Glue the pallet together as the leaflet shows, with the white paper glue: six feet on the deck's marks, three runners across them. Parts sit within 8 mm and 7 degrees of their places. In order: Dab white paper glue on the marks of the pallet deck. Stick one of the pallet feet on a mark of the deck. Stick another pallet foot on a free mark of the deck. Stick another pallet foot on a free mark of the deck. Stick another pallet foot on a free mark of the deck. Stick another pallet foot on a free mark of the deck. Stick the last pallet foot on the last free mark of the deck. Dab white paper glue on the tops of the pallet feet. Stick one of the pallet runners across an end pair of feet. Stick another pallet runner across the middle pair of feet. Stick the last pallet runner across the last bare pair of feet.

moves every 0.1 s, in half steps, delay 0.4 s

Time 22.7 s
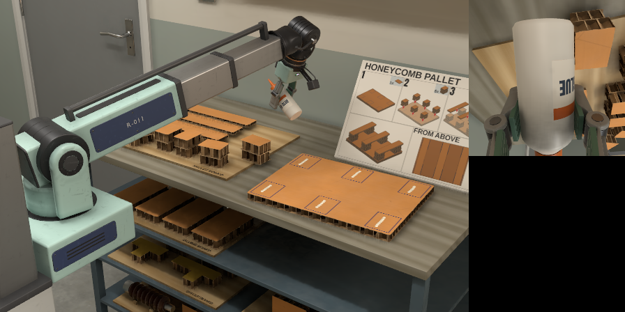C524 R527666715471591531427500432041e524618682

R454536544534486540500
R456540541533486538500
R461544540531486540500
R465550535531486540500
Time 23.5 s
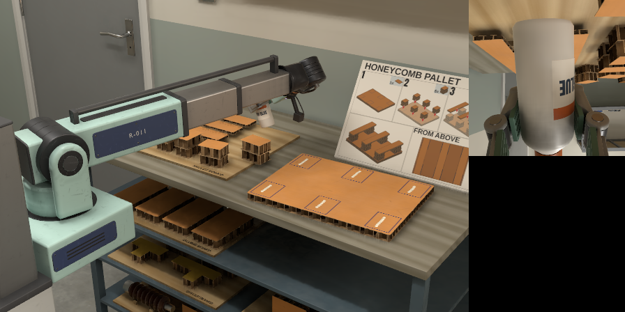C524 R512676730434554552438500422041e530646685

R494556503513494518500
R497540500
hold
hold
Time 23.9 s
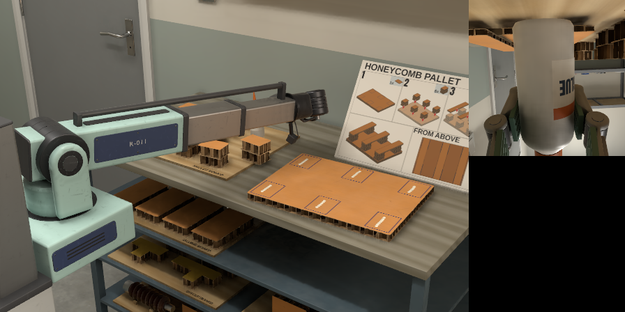C524 R509686734421530554444500417041e534666688

hold
hold
R500500500500500500523
hold
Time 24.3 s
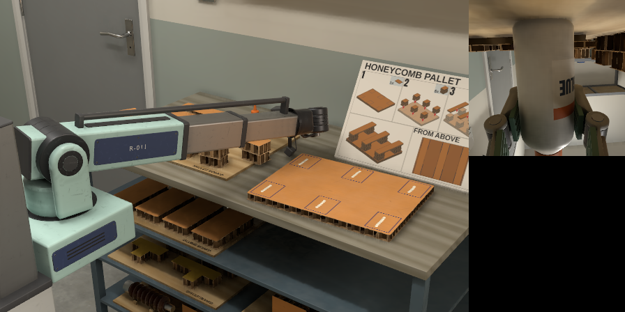C524 R508691734420525554444500417041e535673688

hold
hold
R507490495499500499500
R518474489497500497500
R528462482491502489500
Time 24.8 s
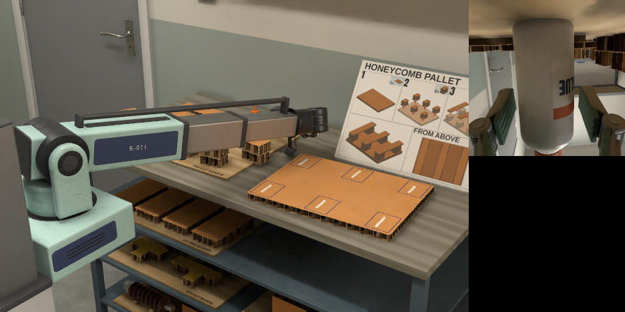C524 R508691734420525554444500417064e535673688

R532458477483504477500
R530460476477504466500
R527462476473506462500
R526462472473506459500
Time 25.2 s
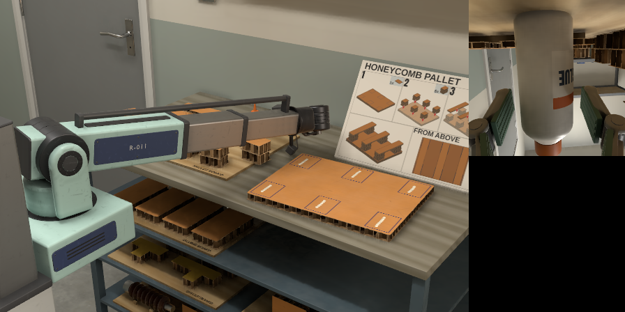C524 R511688732420527554444500417064e536669687

R524464471470506459500
R520466464470506459500
R514468461470506459500
R508474456470506459500
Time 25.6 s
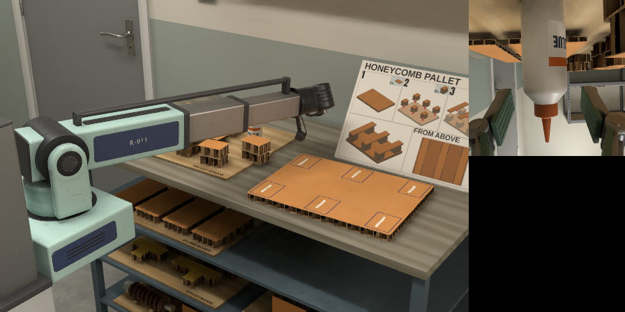C524 R515682728429549551442500419064e536653685

R499480450470506459500
R492492449467506459500
R484504450467506459500
R480512454467506459500
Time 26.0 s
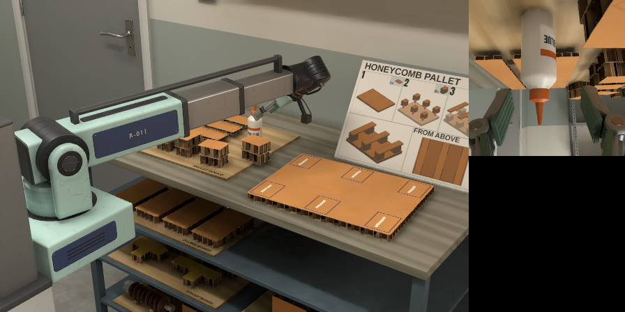C524 R518677722445572542439500421064e530637683

R476522459469506460500
R476528461467506462500
R475534469467506462500
R479540473466506460500
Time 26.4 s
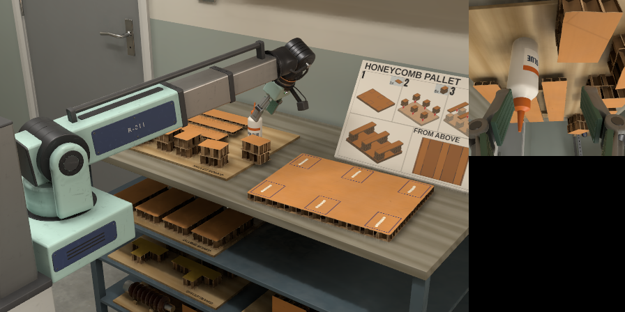C524 R516676714465589529436500423064e517628682

R484546479466506460500
R491540486470504467500
R495526493
R497512497493502490500
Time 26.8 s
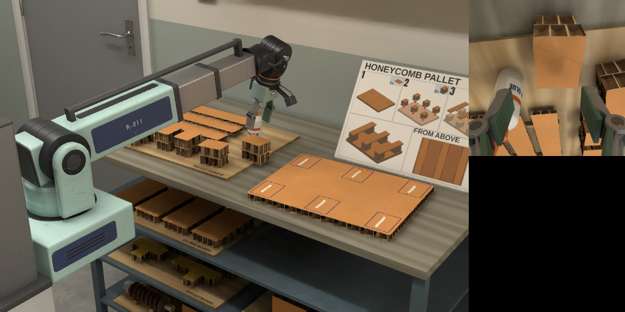C524 R512682709485598513434500425064e503629684

R499504499
hold
hold
R500500500500500500514
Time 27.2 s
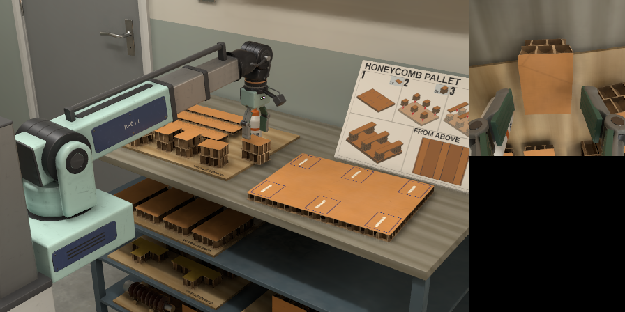C524 R511687707500600500432500426064e494632688

hold
hold
hold
hold
hold
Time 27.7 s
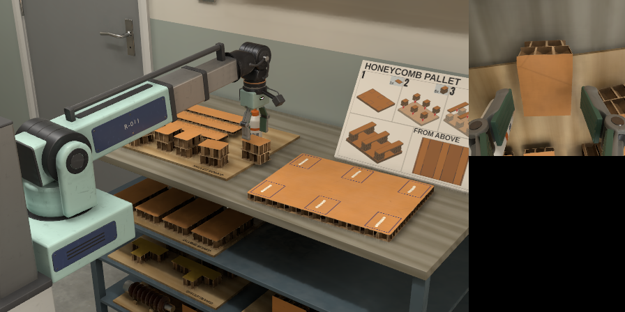C524 R511687707500600500432500427065e494632688

R500504500
R500520500
R501540501
R501554501
R501560501
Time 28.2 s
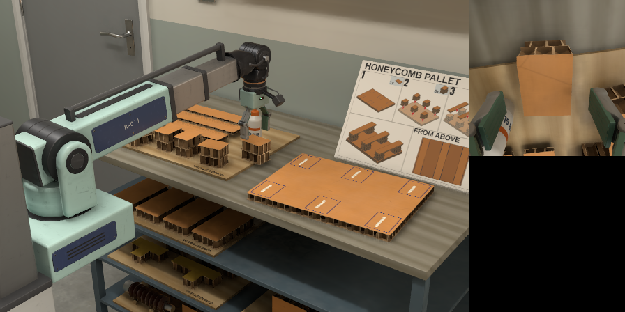C524 R511687707500600500432500427078e494632688

R500554500
R500544500
R500528500
hold
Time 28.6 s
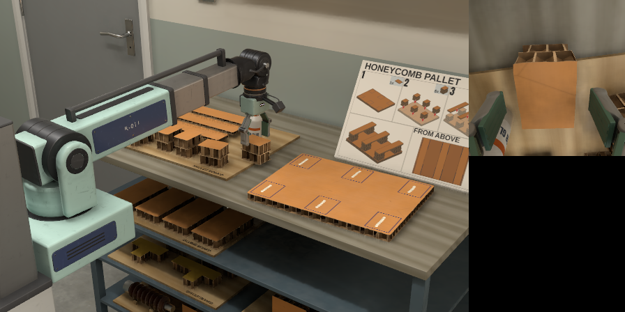C524 R511694707500600500432500427078e494638688

hold
hold
hold
R500500500500500500473
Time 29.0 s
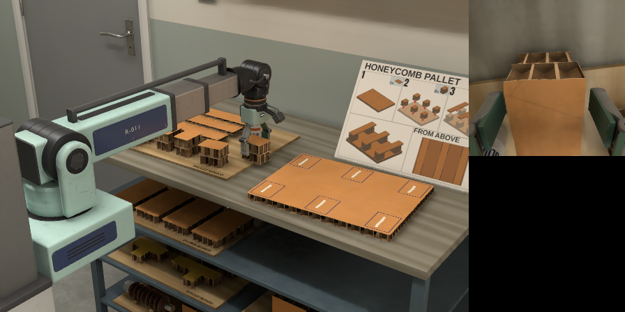C524 R511700707500600500432500427078e494643688

hold
hold
hold
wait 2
R501488499500502500497
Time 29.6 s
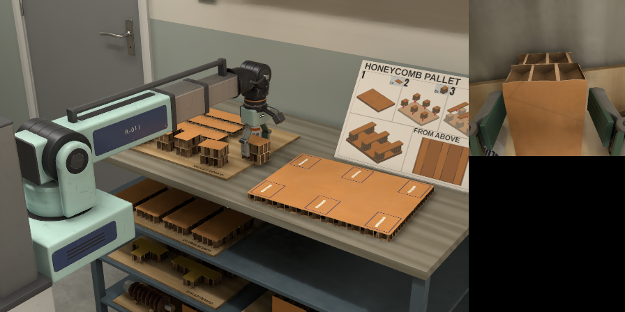C524 R511700707500600500432500427059e494643688

R504464498500506500500
R519438491500516500500
R543418477500526500500
R571414462500536500500
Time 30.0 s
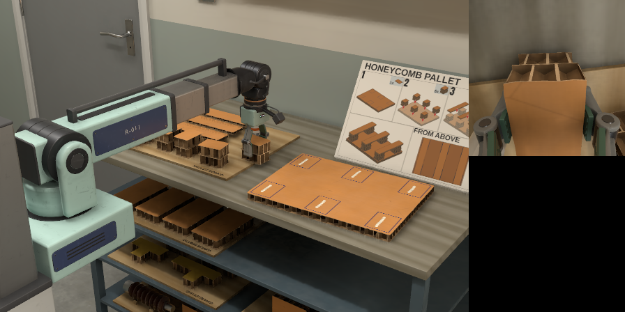C524 R511700707500600500432500427054e494643688

R591420448499542501500
R606432440500544500500
R616446436500544500500
R622454433500544500500
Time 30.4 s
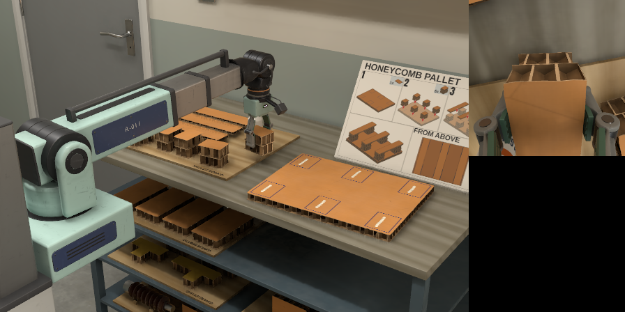C524 R515690705500600500425500433054e496637687

R623464431499544499500
R626470431499544499500
R627476430499544499500
R627480430500546500500
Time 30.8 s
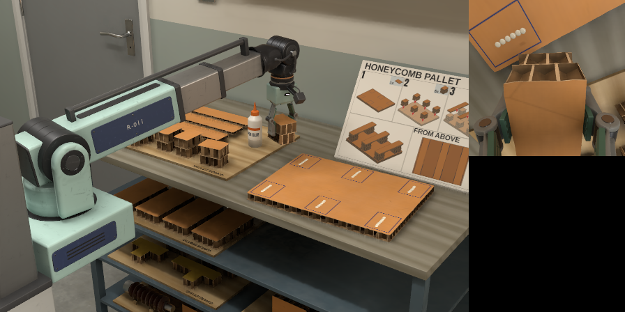C524 R534678694500600501410500456054e515625678

R627486430500546500500
R627490430500544500500
R627496430499544499500
R629500428499544499500
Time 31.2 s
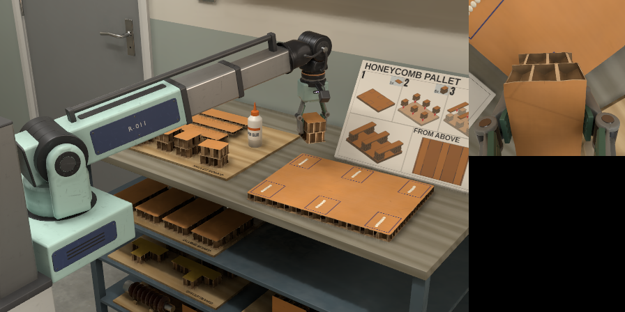C524 R555674683500600500402500480054e534621669

R627506430499544499500
R627510430500544500500
R627518430500544500500
R624528430500546500500
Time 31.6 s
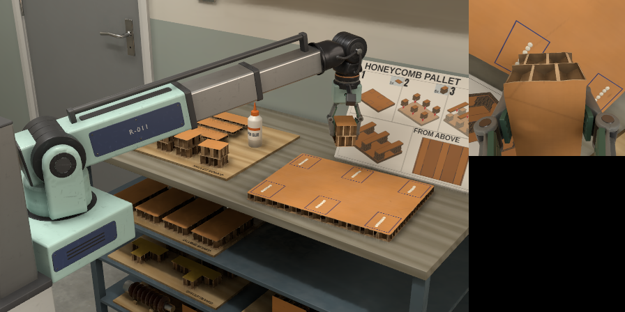C524 R575673671500600500400500505054e553620660

R623540431499546499500
R611556439499544499500
R594572448499540499500
R566580463500534500500
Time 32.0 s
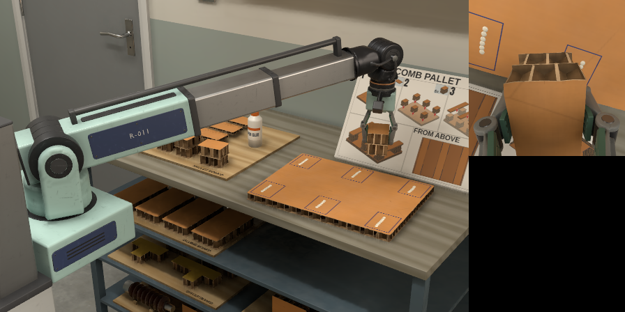C524 R596675659499600500404499530054e573621650

R539580479500524500500
R517562491
hold
hold
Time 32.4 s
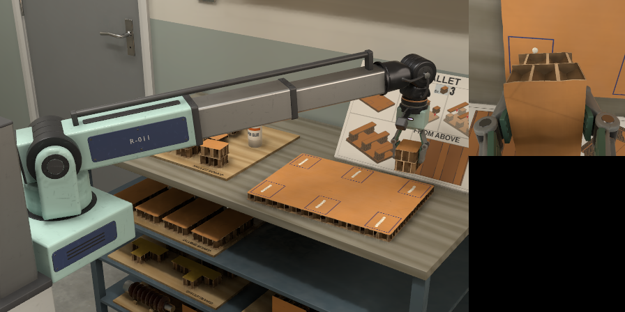C524 R612686650500600500414500551054e588631643

hold
R500502500
hold
hold
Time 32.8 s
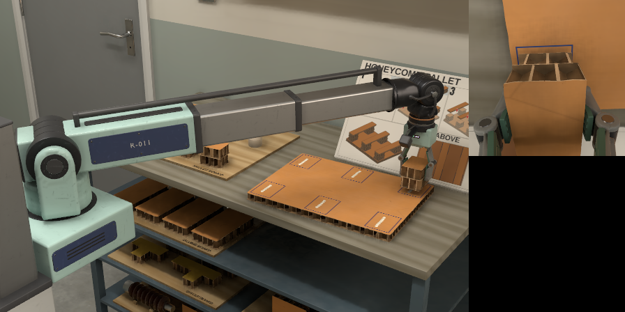C524 R614693649499600500417500556054e590637642

hold
R500508500
R500518500
R500524500
R500522500
R500514500
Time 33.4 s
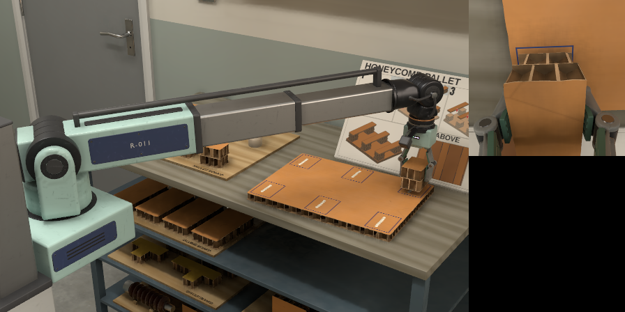C524 R614694649500600500417500556054e590638642

hold
hold
R500502500500500500540
R500502500500500500540
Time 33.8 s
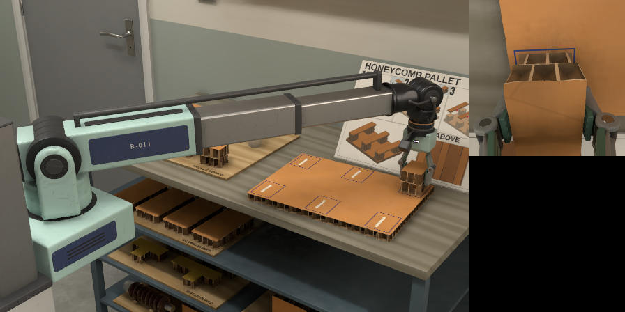C524 R614697649500600500417500556054e590641642

R500502500500500500540
R500502500500500500538
hold
hold
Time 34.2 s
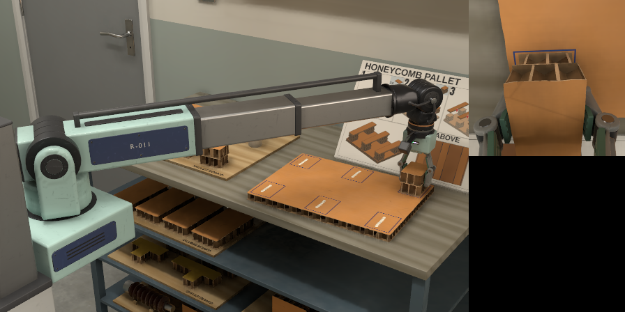C524 R614697649500600500417500556058e590641642

R501496501
R500474500
R499448501
R487430505501498499500
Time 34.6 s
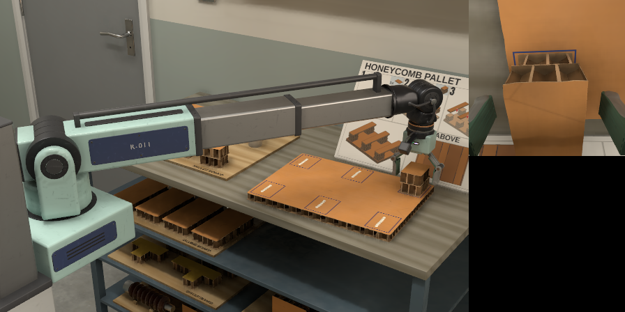C524 R614698649500600500417500556096e590641642

R472428512501492499500
R439444528500482500500
R404462542500472500500
R379480555500466500500
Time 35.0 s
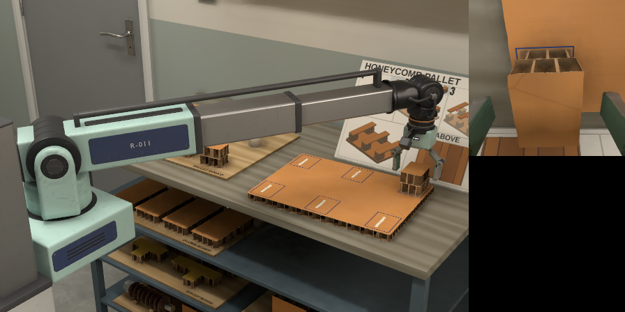C524 R614693649500600500417500556096e590638642

R367486559500462500500
R362490561500462500500
R362494561499462501500
R362496561500462500500
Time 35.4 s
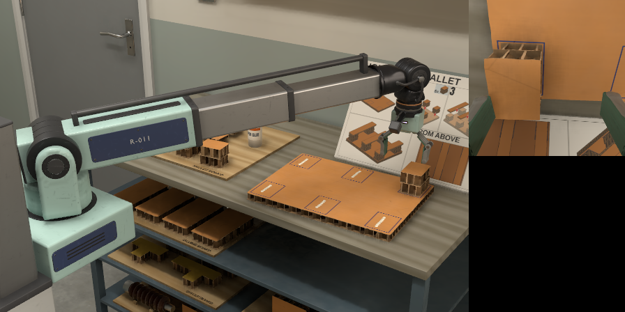C524 R601684655500600500411500545096e577629647

R361496562500460500500
R361496562500460500500
R361496562500460500500
R364498562500462503500
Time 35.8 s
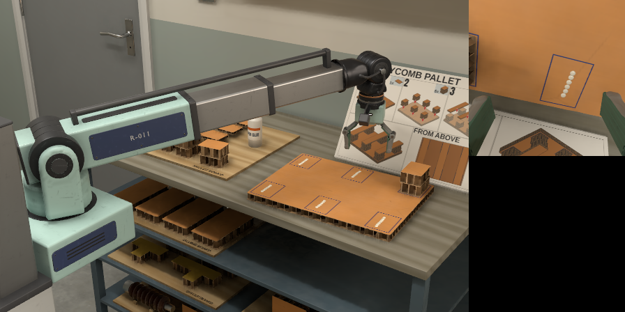C524 R579682665500600500403500524096e556628655

R364498562500462503500
R362500561500462503500
R361500562500462500500
R361500562500460500500
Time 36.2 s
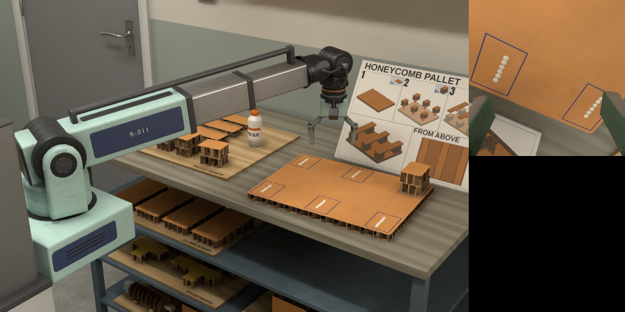C524 R556682676501600500400501502096e535628663

R361500562501460501500
R362502561501460501500
R362502561501462501500
R362504561500462500500
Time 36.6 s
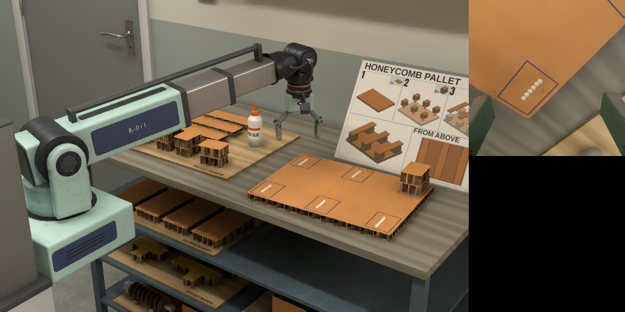C524 R534682686501600500402501481096e514628671

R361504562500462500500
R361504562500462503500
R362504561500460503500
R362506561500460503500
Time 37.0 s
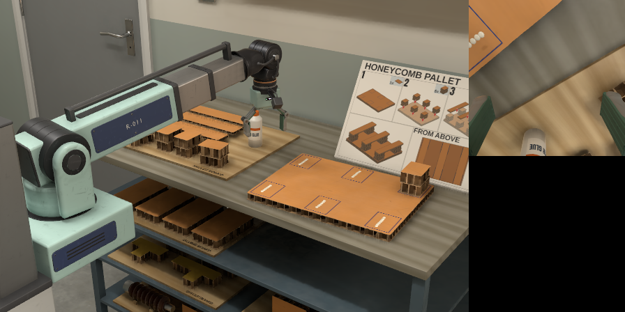C524 R512682696501600500409501460096e494628679

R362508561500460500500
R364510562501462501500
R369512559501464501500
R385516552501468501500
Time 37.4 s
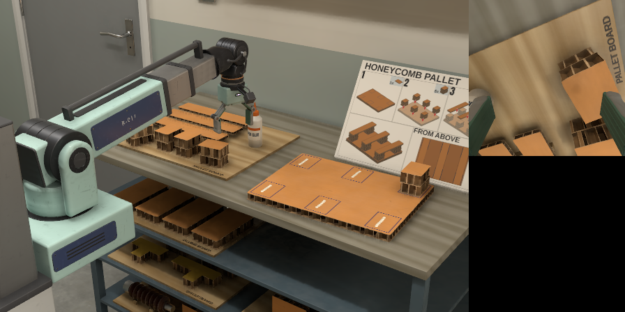C524 R490683706500600500420500440096e475629686

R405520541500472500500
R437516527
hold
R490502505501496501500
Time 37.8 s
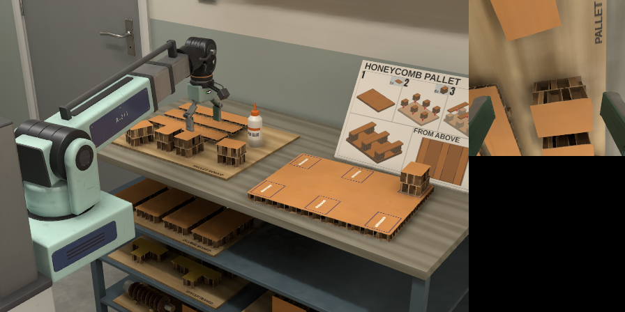C524 R469685716501600500434500425096e457631694

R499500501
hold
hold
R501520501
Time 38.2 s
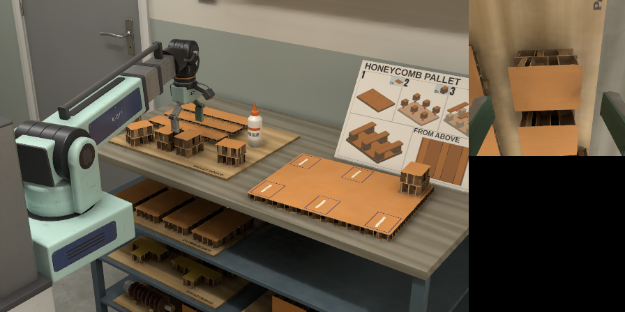C524 R461687719501600500440500420096e450632697

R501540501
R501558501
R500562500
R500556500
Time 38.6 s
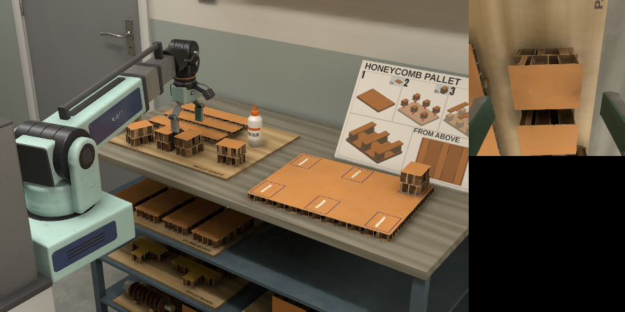C524 R461687719500600500440500420096e450633697

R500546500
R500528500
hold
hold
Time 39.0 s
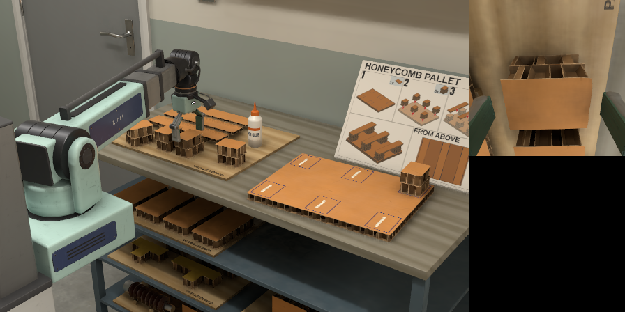C524 R461697720500600500440500420096e451640697

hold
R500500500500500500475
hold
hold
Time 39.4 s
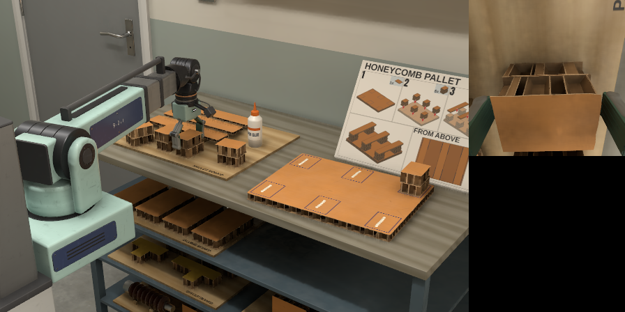C524 R461700720500600500440500420096e451643697

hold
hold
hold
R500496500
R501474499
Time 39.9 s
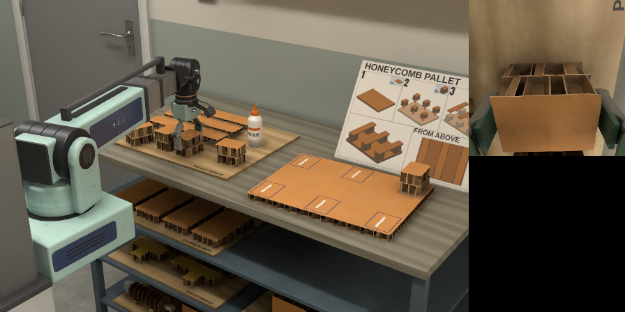C524 R461700720500600500440500420074e451643697

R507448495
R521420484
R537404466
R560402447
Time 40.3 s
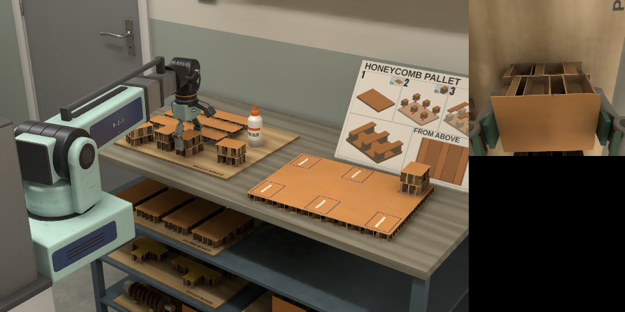C524 R461699720500600500440500420073e451643697

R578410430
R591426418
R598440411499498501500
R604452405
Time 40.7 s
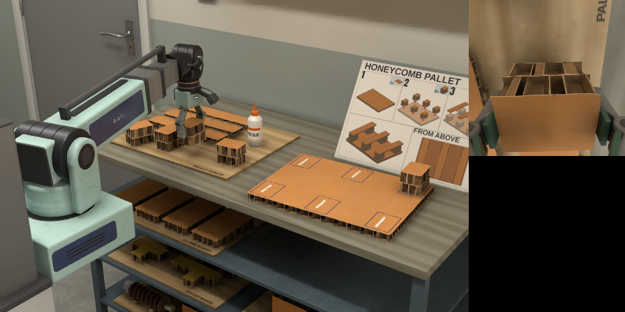C524 R466685715500600500440501420073e455631693

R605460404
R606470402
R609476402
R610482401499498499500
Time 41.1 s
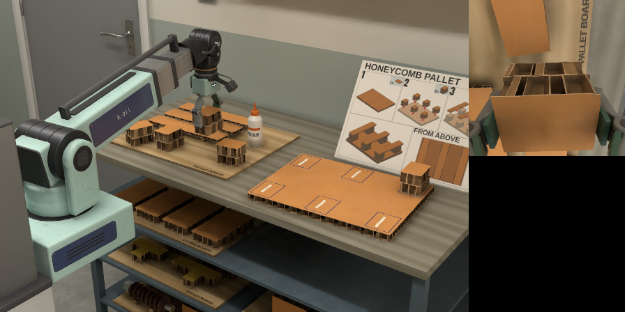C524 R481674702499600501441500420073e467622681

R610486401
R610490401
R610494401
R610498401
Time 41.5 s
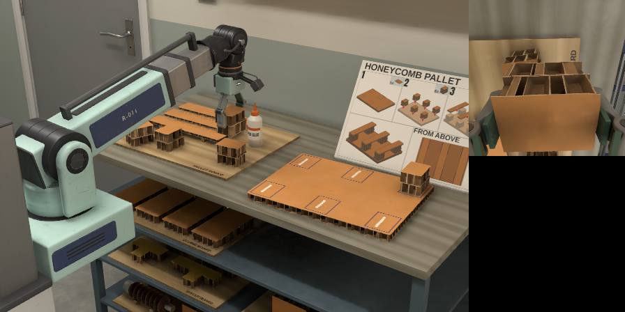C524 R498670686499600500441500419073e482618668

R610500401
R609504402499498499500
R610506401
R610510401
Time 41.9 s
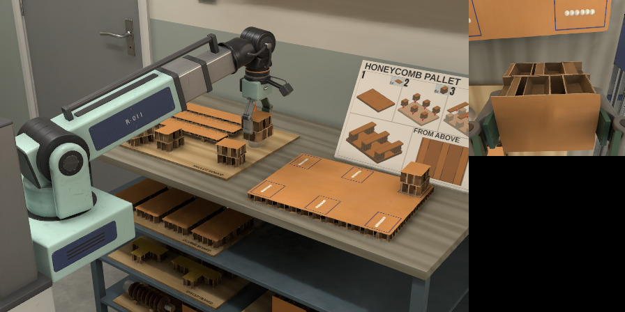C524 R516668670499600500442500419073e497617655

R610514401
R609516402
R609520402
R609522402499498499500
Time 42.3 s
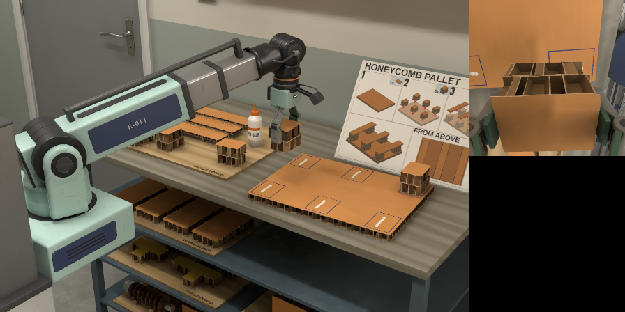C524 R534669653499600500442500418073e512617642

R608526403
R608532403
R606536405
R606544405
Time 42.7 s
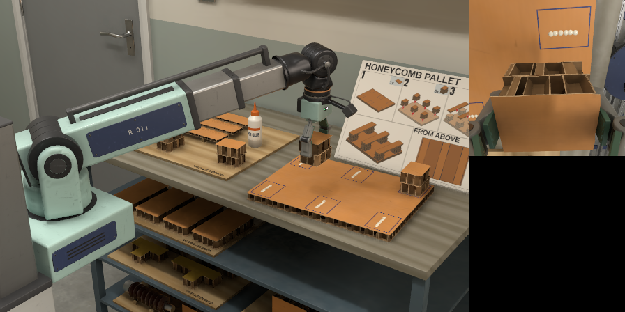C524 R551672637499600500442500418073e529620629

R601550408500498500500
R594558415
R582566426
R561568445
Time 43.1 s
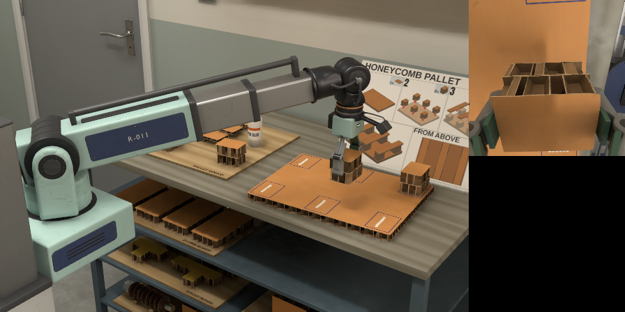C524 R569678622500600500443500418073e545624616

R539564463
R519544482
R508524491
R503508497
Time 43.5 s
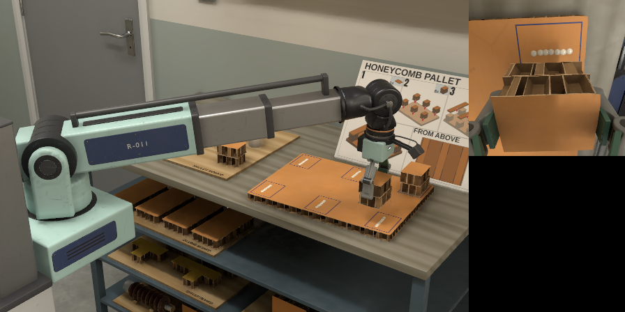C524 R583688609499600500444500417073e558633606

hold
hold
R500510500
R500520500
